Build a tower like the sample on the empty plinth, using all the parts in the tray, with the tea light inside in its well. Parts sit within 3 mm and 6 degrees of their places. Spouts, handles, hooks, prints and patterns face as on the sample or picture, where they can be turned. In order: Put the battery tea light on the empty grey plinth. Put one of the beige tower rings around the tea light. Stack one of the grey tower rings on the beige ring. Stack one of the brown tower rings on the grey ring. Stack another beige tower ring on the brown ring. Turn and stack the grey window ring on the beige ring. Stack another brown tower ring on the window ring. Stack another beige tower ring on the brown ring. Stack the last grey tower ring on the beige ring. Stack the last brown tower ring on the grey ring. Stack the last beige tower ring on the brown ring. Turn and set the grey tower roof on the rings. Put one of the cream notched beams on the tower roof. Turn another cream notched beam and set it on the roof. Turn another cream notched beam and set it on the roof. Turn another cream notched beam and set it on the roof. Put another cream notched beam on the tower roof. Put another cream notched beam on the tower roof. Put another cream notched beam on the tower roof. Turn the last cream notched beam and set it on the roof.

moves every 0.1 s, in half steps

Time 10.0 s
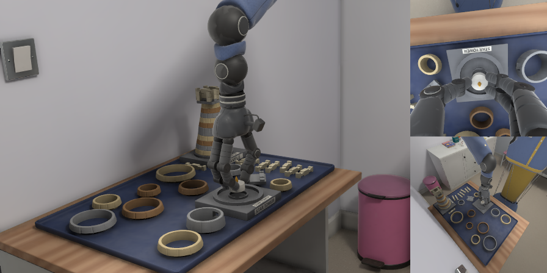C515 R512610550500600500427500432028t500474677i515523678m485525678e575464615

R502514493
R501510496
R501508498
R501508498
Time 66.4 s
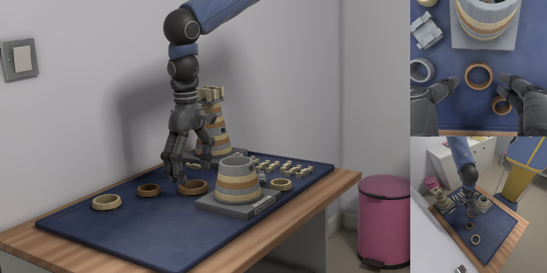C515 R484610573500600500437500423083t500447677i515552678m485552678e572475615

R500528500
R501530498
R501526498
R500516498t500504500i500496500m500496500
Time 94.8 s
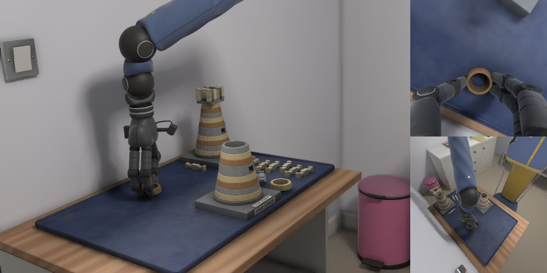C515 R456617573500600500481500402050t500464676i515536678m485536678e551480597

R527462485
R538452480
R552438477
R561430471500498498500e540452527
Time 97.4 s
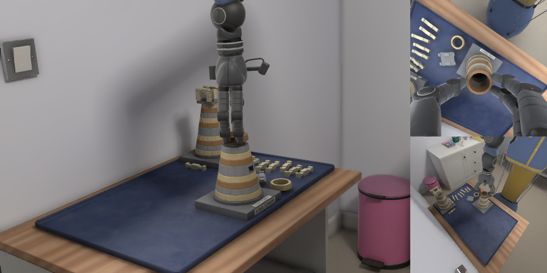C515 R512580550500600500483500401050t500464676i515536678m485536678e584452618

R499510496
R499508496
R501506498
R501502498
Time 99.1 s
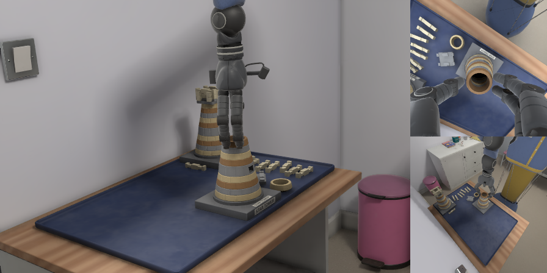C515 R512582549500600500482500402061t500458676i515541678m485541678e583453618

R501488498500498500500
R504478499500494500500
R509472502500490500500
R514470505500484500500
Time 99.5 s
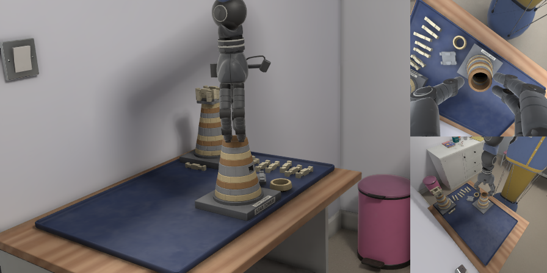C515 R513578550500600500488500401061t500458676i515541678m485541678e585451619

R516470508500478500500
R519472510502472500500
R521482511502468500500e524482506
R523494511500466500500e527490510
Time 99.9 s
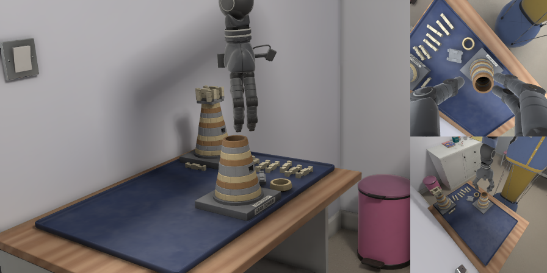C515 R517573553500600500511500401061t500457676i515541678m485541678e591446620

R523504509500466500500e523500511
R521510509500466500500e519506510
R519514510500466498500
R516516508500464500500
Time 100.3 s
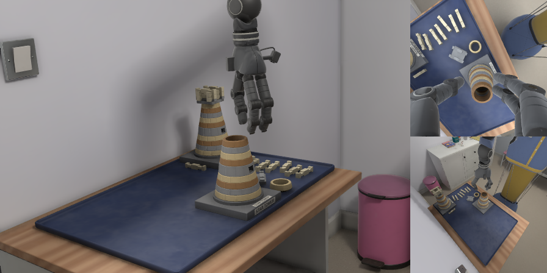C515 R521576556500600500534500406061t500457676i515541678m485541678e595446622

R516518506500464500500
R516522506500466500500
R516522506500466500500e510510508
R514522507500466500500
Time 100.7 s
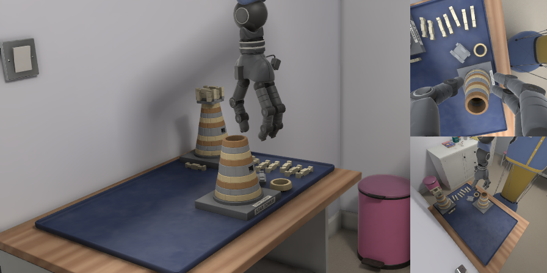C515 R525581558500600500558500419061t500457676i515541678m485541678e597448624

R514520507500466500500
R516522506502464500500
R514520507502464500500
R514520507500466500500
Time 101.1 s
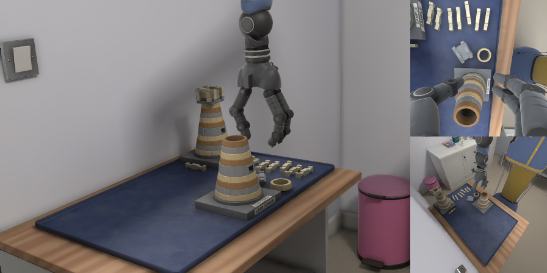C515 R528586560500600500578500438061t500457676i515541678m485541678e598451625

R514522507500466500500e513510509
R516522506500466500500e510510506
R514520505500466500500e510512508
R514522507500466500500e510512508
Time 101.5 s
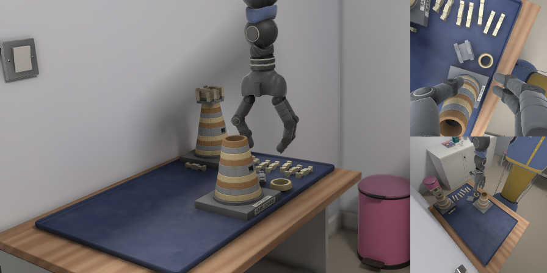C515 R531592562500600500592500460061t500457676i515541678m485541678e600453626

R514522507500464500500
R516522504500464500500
R516522506500466500500
R514520507500466500500
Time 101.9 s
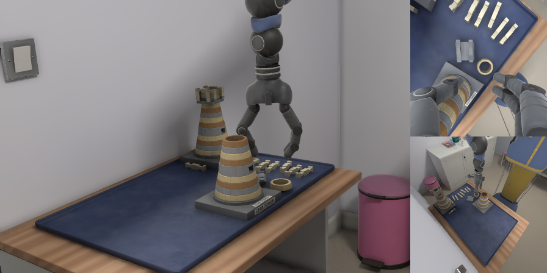C515 R535598565500600500600500490061t500457676i515541678m485541678e602455628

R514520507500466500500e518532514
R516522504500466500500e526548522
R516526506500466500500e521542518
R514528507500468502500
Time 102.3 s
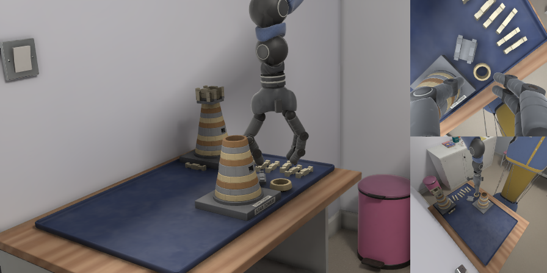C515 R537603567500600499599500514061t500457676i515541678m485541678e605463631

R511528503500472502500
R509522504502478500500
R507518502502486500500e508522508
R504514501500490500500e513530509
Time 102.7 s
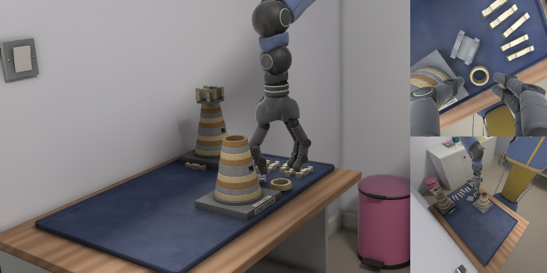C515 R539609568500600500595500532061t500457676i515541678m485541678e606467632

R504506499
hold
hold
hold
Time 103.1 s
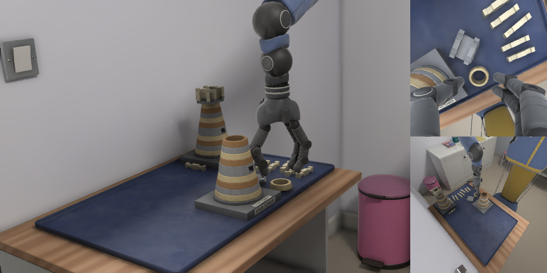C515 R540610568500600500594500533061t500457676i515541678m485541678e607469633

hold
hold
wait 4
R499516496
R501534496
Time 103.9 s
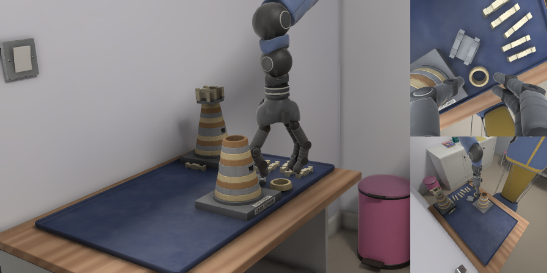C515 R540611568500600500595500533061t500457676i515541678m485541678e606470633

R501538496
R499528496t500504500i500496500m500495500
R501516496t500511500i500489500m500489500
R500504498t500503500i500497500m500497500
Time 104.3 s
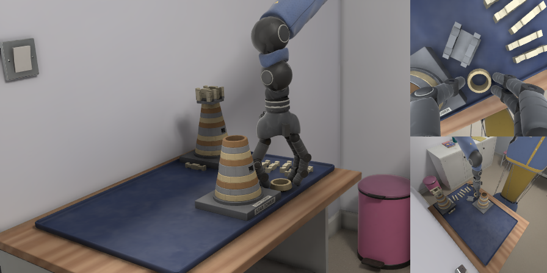C515 R540618568500600500595500533053t500462677i515537678m485537678e604475633

Rt500502500i500498500m500497500
Rt500502500i500498500m500498500
Rt500506499i500495499m500495499
Rt500509498i500493498m500493498
Rt500509498i500493498m500493498
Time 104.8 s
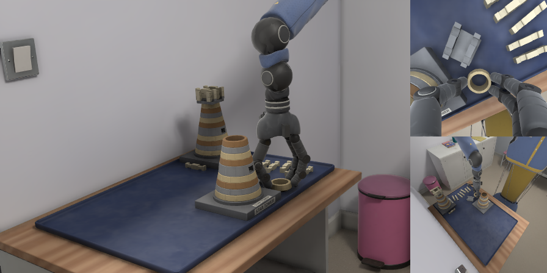C515 R540618568500600500595500533045t500465676i515533678m485533678e604475633

Rt500509498i500493499m500493499
R501494498
R499486496
R497472497500498500500
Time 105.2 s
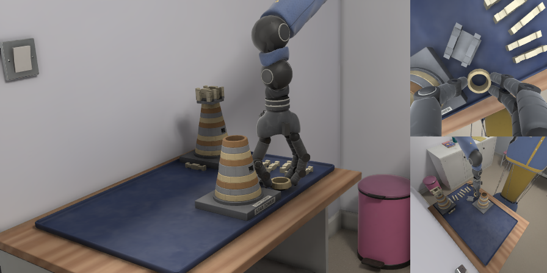C515 R539617568500600500594500533045t500466676i515533678m485532678e605475633

R495456495
R494442491500498500500e505460495
R491426490502496500500t500509498i500492498m500493498
R487412489502494500500
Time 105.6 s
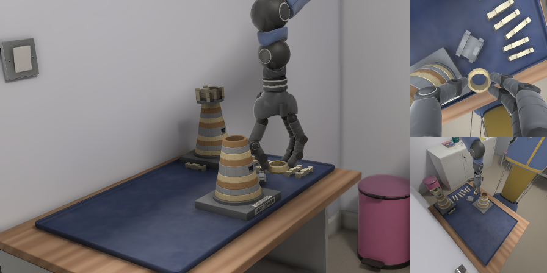C515 R538605567499600500594500535043t500466676i515532678m485532678e606466632

R482406484500492498500
R477408483500492498500e501444489
R470410480500492500500e494442483
R466414478500492500500e486444479
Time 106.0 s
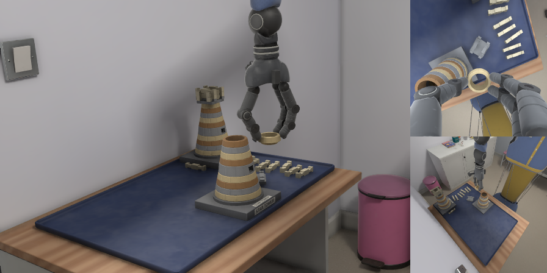C515 R532583563499600500591501541043t500466676i515532678m485531678e605452628

R457426469500492498500
R450440463500492498500
R443462461500494500500
R443480461500494500500
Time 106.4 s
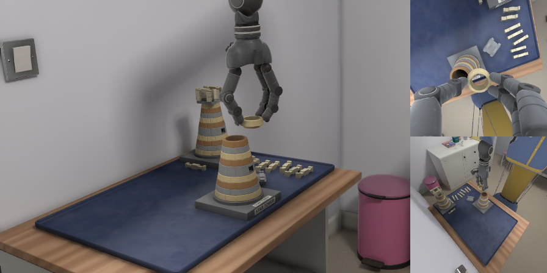C515 R521572555500600500589500546043t500466676i515532678m485531678e597444622

R448496465e448498474
R458506471500498500500
R472510478500498502500
R482510484500498502500
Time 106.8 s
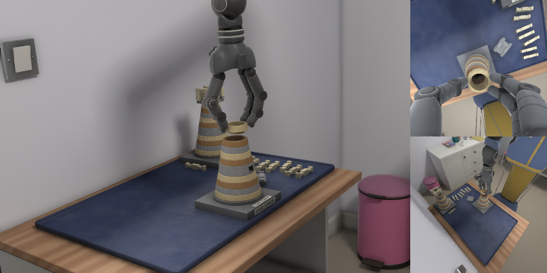C515 R513573550500600500588500548043t500466676i515532678m485531678e586444616

R492506492
hold
hold
hold
hold
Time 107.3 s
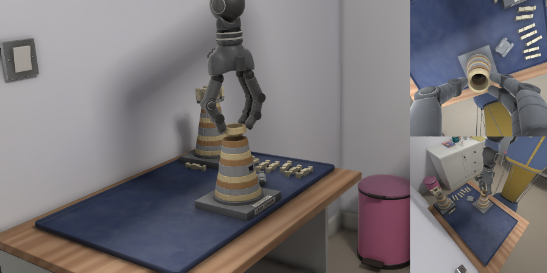C515 R512574549500600500588500548043t500466676i515532678m485531678e585445616

hold
hold
R501506496
R501512496500498500500
R499512496
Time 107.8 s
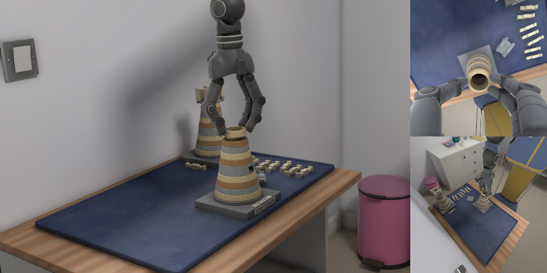C515 R512576549500600500587500549043t500466676i515532678m485531678e584446616

R499508496
R501508496
R501506498
R500502498
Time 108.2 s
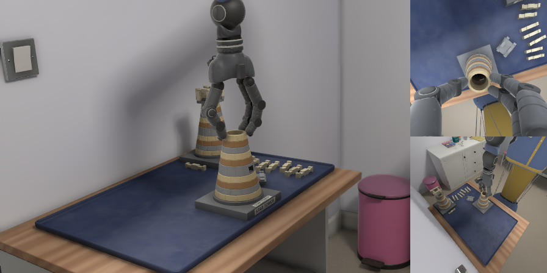C515 R512578549500600500587500549043t500466676i515532678m485531678e584448616

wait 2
Rt500507498i500495499m500495499
R501498496t500502500i500498500m500498500
Rt500499500i500501500m500501500
Rt500498500i500502500m500502500
R500498498t500497500i500503500m500503500
Rt500496500i500504500m500504500
Rt500496500i500504500m500505500
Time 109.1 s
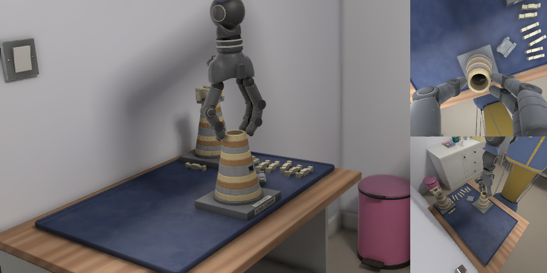C515 R511578549500600500587500549050t500462677i515536678m485535678e583448616

hold
R501494498t500497500i500504500m500504500
R502486501t500494500i500506500m500506500
R506476507500502500500
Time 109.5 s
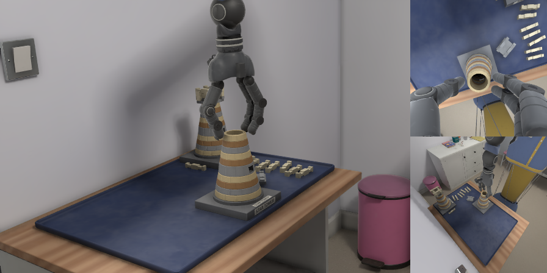C515 R512577549500600500587500549060t500458677i515540678m485540678e584447616

R511472520500506500500m500504500
R516476533500510500500e539488517
R521488544500516500500i500501500
R523504552502522500500
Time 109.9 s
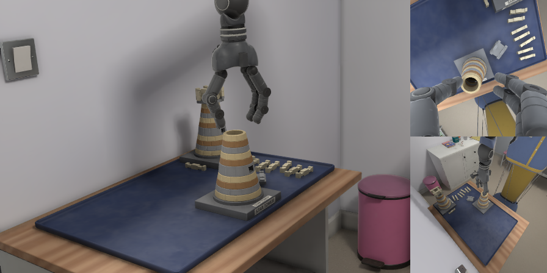C515 R514573555500600500590501544066t500455676i515543678m485544678e592444620

R524530556502526500500
R524554556500530500500
R524574554500534500500e529552528
R520584549502534500500e523560527
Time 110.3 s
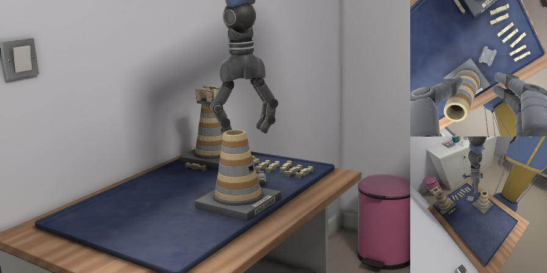C515 R520585570500600499598500520067t500455676i515544678m485544678e600453626

R521586542502530500500e518566524
R519584536500526502500e517560518
R514572532500522502500e516554517
R512558524502516501500e511544512
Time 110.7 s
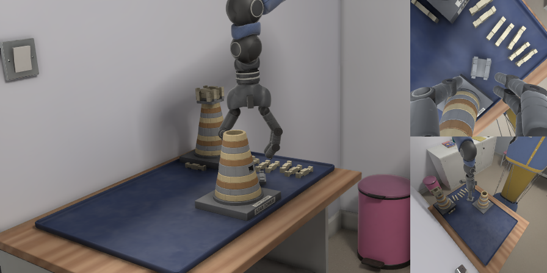C515 R523603579500600499600500499067t500455676i515544678m485544678e603466631

R508542515502510500500
R506528507500506500500
R502512501
hold
